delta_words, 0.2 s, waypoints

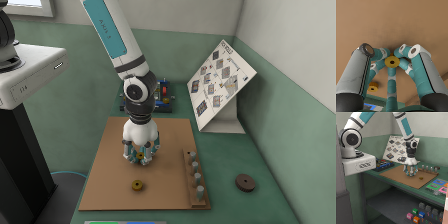R -52 478 446, 0 100 1, 92 1 -39, 24, tips 0 -20 146, 19 -6 146, 12 16 146, -12 16 146, -18 -6 146. Base. Camera 502, 4 56 83, 100 -8 0

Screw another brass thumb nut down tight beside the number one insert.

R up 32 ccw 18 close 15t500512494i482505489m489486490r512485490l517506490 B499500500
